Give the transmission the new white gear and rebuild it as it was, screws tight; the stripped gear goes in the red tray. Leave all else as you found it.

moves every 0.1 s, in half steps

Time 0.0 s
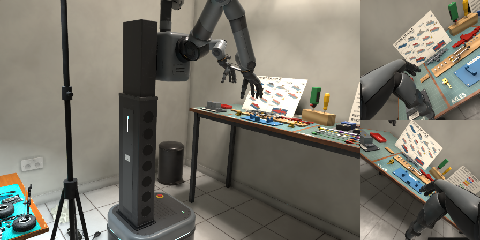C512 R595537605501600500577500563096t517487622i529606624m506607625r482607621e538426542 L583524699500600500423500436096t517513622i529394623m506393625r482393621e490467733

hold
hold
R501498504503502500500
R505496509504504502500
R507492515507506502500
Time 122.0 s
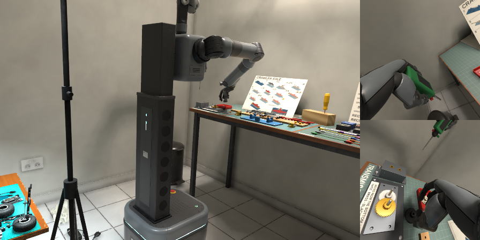C512 R589567748498600508482492598012t517527607i526566609m506544574r487540567e605478643 L548514815500600500429500429036t516482623i526430624m506430625r484413621e451465758

R517524512502480499500e479494532
R508518507502488499500e488506517
R502512499e495508509 L503496498
Re498498501
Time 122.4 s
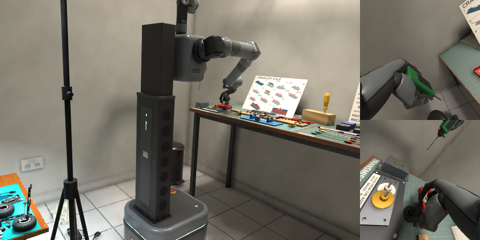C512 R591571750498600508472492596012t517527607i526566609m506544574r487540567e602477648 L548514815501600500429500429036t516482623i526430624m506430625r484413621e451465758

R500500497
hold
hold
R502510499
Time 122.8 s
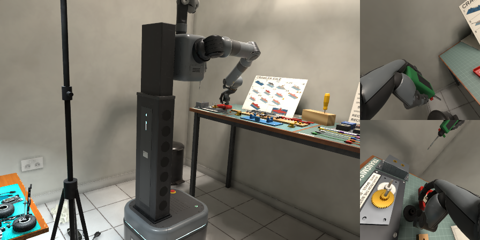C512 R591571750499600508472492596012t517527607i526566609m506544574r487540567e602477648 L548514815501600500429500429036t516482623i526430624m506430625r484413621e451465758

R502520496
R501532494
R502538496
R500536497e494526505
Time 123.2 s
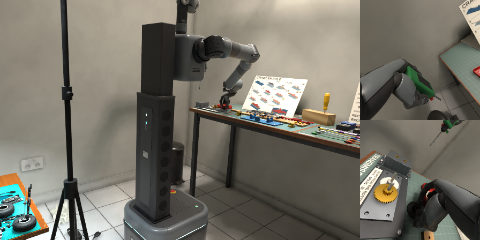C512 R591577749499600508472492596012t517527607i526566609m506544574r487540567e601482648 L548514815501600500429500429036t516482623i526430624m506430625r484413621e451465758

R502526499e495522504 L499498498
R502514499500500500500e497510502
Re498504501
Rm500500501
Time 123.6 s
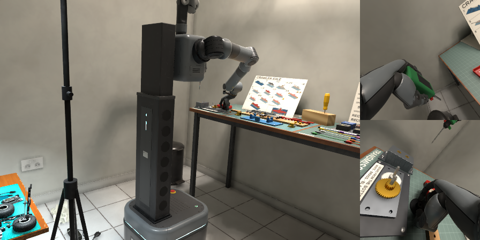C512 R592581749498600508472492596011t517527607i526566609m506544574r487540567e600485649 L548514815501600500429500429036t516482623i526430624m506430625r484413621e451465758

hold
Rt500502501i500497500
R500502500t500504501i499495500
Ri499495500
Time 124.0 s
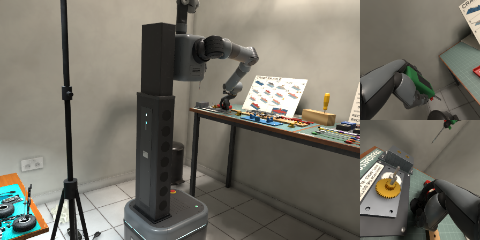C512 R592581749498600508472492596010t517528607i526564609m506544575r487540567e600485649 L548514815501600500429500429036t516482623i526430624m506430625r484413621e451465758

R498502501t500503500i499495499
hold
Ri500500499
Rt500501501i500501500
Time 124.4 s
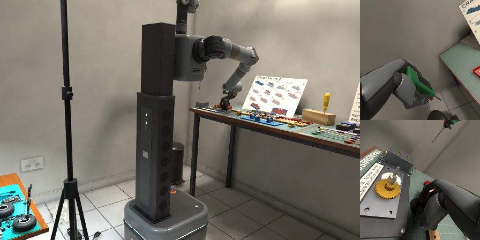C512 R591581749498600508472492596003t517532607i525560609m506544575r487540567e600485649 L548514815501600500429500429036t516482623i526430624m506430625r484413621e451465758

R500502497t500499500i500498499m500500499
Rt501501499i500495498m500500497r500500498
R502502499t501503498i500493497r500500497
Ri500495498m500500497r500500497
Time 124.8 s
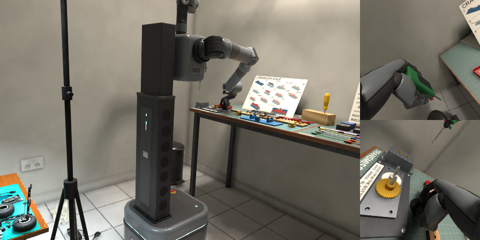C512 R591581749498600508472492596002t518532606i525557608m506544573r487540564e600485649 L548514815501600500429500429036t516482623i526430624m506430625r484413621e451465758

R502500499t500505499i499495499m500500497r500500497
R502496499m500500497r500500497
R502486499i500495498m500500497r500500497
R500474500500502500500t501506498i499494497m500500497r500500497
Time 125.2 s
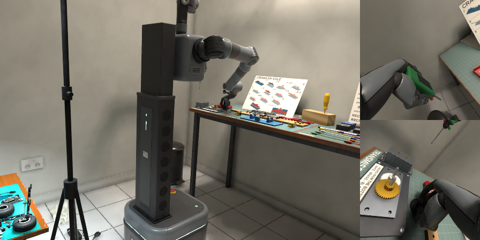C512 R592580749498600508472492596002t516532607i525557609m506544569r487540561e601484648 L548514815501600500429500429036t516482623i526430624m506430625r484413621e451465758

R494470499500508500500
R485470494498512501500t502506498m500500497r500501497
R478470492498514501500i500495498m500500497e517494476
R478470492501516502500t502505499e528524455
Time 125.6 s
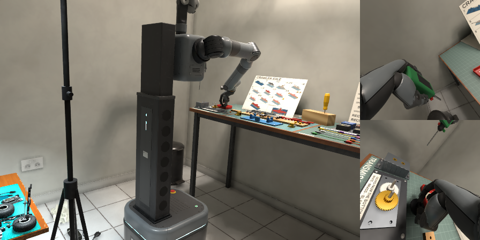C512 R588573748499600507481493598001t517533607i525557609m506544565r487541557e602478647 L548514815501600500429500429036t516482623i526430624m506430625r484413621e451465758

R470464491501522502500t502505498i500494497m500501498r500501499e528542449
R462460487500530500500t502506498e522542454
R453458486502532499500r500502499e514534466
R449462487502532499500e505526483
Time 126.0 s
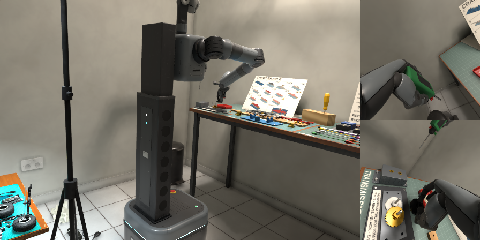C512 R580565746500600508502492600002t517532607i525557609m506545564r486543556e607486638 L548514815501600500429500429036t516482623i526430624m506430625r484413621e451465758

R447470488500532500500 L497498500
R450478489500532500500
R457494488500532500500
R463508489500532500500
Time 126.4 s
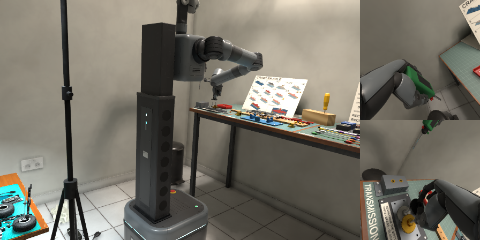C512 R570562744502600507526492596002t517532607i525557609m506545564r486543556e605492638 L548514815501600500429500429036t516482623i526430624m506430625r484413621e451465758

R477512493500520500500
R492510496500508500500
R502508499 L502496499
hold
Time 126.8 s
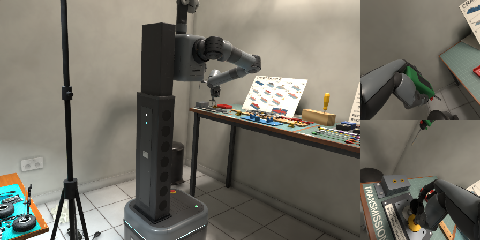C512 R568564743503600507533492594002t517532607i525557609m506545564r486543556e604495640 L548514815501600500429500429036t516482623i526430624m506430625r484413621e451465758

hold
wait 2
R499502498502500499500
R499508498 L500498497
R500514497
